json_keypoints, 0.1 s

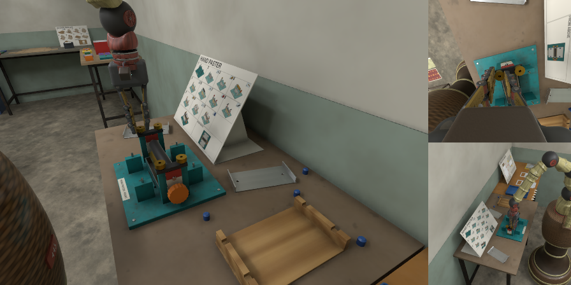R 408 301 142, 0 0 -100, 99 -11 0, 23. Base. Camera 388 -385 433, 30 82 -49, 93 -36 -3
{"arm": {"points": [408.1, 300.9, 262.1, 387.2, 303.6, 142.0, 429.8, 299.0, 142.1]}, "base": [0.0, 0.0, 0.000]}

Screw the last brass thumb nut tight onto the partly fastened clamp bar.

{"arm": {"points": [409.2, 299.3, 262.3, 396.0, 309.6, 142.3, 423.5, 291.3, 142.3]}, "base": [0.0, -0.1, 0.000]}
